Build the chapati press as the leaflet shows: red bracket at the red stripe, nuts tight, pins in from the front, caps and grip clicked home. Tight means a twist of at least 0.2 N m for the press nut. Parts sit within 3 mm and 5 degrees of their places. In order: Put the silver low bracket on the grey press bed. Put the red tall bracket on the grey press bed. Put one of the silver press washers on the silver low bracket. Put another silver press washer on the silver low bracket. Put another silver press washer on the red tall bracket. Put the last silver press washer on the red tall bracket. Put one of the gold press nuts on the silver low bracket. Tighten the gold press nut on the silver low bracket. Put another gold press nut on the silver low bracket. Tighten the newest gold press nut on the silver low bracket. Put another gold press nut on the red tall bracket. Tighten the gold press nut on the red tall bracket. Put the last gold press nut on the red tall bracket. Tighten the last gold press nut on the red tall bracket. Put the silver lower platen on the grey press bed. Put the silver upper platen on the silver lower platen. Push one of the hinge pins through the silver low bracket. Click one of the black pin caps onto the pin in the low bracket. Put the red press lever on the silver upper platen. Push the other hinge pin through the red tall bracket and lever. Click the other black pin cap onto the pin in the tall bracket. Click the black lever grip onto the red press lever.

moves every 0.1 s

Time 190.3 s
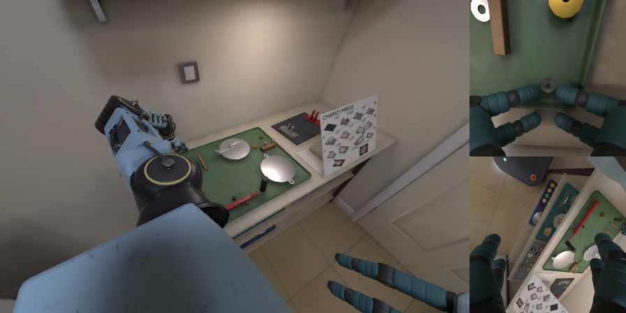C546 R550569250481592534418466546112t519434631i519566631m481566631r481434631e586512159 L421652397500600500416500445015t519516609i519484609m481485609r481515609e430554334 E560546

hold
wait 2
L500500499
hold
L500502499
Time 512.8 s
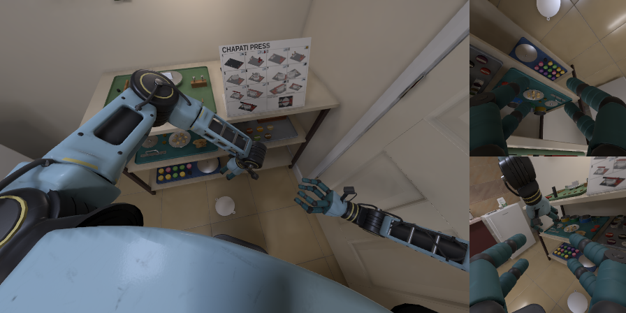C557 R560633299413508549549531582052t519466631i519534631m481534631r481466631e623566230 L494650331462588528441500419045t518530631i519470632m481470631r481530631e454555322 E517557

R499531499e499529503 L499531499e502530499
R499529499e499528502 L499529499e501529500
R499526499e500527501 L499527499e500527500
R499526499e500527500 L499526499e500527500
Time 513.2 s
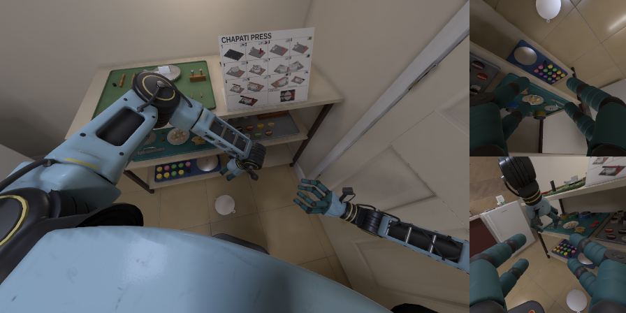C557 R560634299413508549548531582052t519466631i519534631m481534631r481466631e623567231 L494651331462588528441500419045t518530631i519470632m481470631r481530631e455556321 E517557

R499526499e500527501 L499527499e500528500
R499527500e500528501 L499527500e500528500
R499528500e500529501 L499528500e500529500
R499529500e500530500 L499528500e500529500
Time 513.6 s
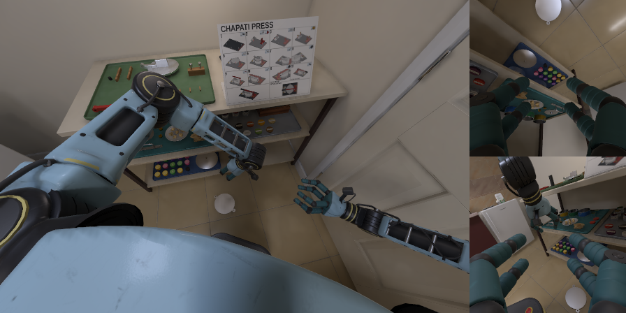C557 R560634299413508549548531582052t519466631i519534631m481534631r481466631e623567231 L494651331462588528441500419045t518530631i519470632m481470631r481530631e455556321 E517557

R499529499e500530500 L499529499e500530500
R499529499e500530500 L499529499e500530500
R499529499e500530501 L499530499e500531500
R499530500e499530501 L499530500e500531500
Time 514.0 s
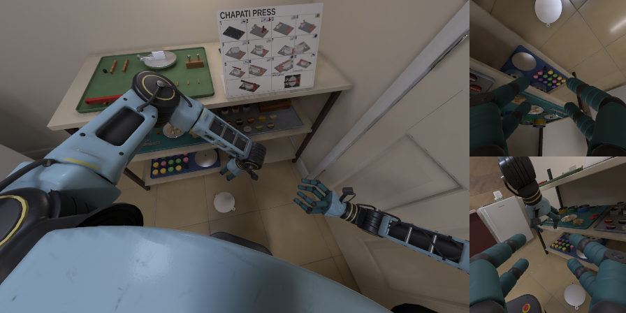C557 R560634299413508549549531582052t519466631i519534631m481534631r481466631e623567231 L494651331462588528441500419045t518530631i519470632m481470631r481530631e455556321 E517557

R499527500e500527501 L499527500e500528500
R499527500e500528500 L499527500e500527500
R499527499e500528500 L499527499e500528500
R499527499e500528500 L499527499e500528500
